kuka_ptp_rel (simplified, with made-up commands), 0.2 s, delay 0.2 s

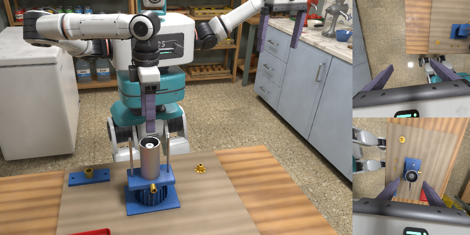R joints 119 30 -102 86 -65 95 -27, 480 -142 311, 0 0 -100, 99 -14 0, 80. L joints 155 54 -123 90 -54 113 -147, 380 347 448, 0 0 -100, 0 -100 0, 128. Torso joints 340. Base. Camera 1165 -334 732, -80 32 -50, 36 93 2

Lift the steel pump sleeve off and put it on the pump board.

R: PTP_REL {A1 -2.98, A2 0.47, A3 -1.32, A4 1.86, A5 -2.70, A6 -3.29, A7 0.96}
